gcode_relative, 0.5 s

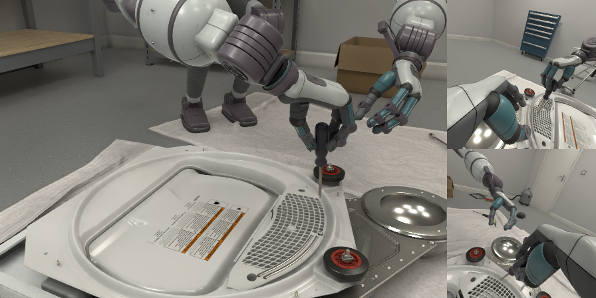R 915 -87 290, -17 22 -96, 29 94 17, 14, tips 21 40 153, 34 75 154, 8 73 154. L 823 96 282, -7 -71 -70, -100 9 0, 45, tips 21 -25 153, 34 -90 155, 9 -91 154. Camera 1542 -504 600, -86 30 -41, 33 94 0

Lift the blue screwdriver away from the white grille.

T1 G91 G1 X-45.3 Y7.8 Z-5.1 A5.9 B14.9 C-31.5 S0.3
T2 G91 G1 X1.2 Y-27.1 Z2.8 A-0.1 B0.1 C1.1 S44.7
